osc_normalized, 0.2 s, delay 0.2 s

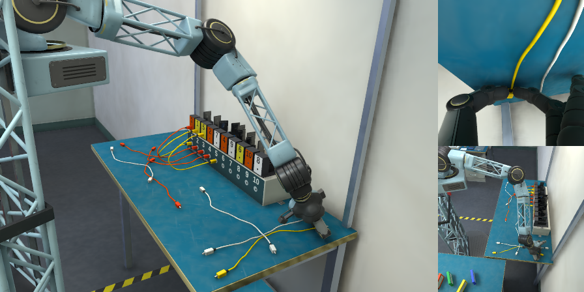R 656 -522 808, 51 -17 -84, 53 84 15, 6, tips 0 -16 157, 30 120 161, 0 14 160, -30 120 161. Camera -370 -868 1493, 74 56 -37, 61 -79 4

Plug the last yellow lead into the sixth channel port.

[-0.005, 0.007, 0.107, 0.000, 0.000, 0.000, 1.00, 0.000, -0.012, 0.014, 0.000, -0.033, 0.019, 0.000, 0.017, 0.018, 0.000, -0.028, 0.015]
